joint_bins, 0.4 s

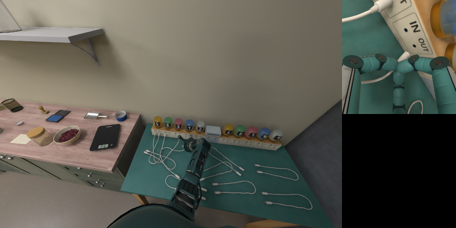R joints 49 26 68 39 -85 29, 518 -362 40, 59 -38 -71, -17 -92 36, 1, tips 0 -10 137, 4 2 134, -9 5 137. Torso joints 720. Base. Head -23 43. Camera 107 -32 801, 68 -28 -68, -39 -92 0

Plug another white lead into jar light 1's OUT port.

126 138 112 128 134 126 10 128 128 128 128 128 128 128 128 128 128 128 128 128 128 128
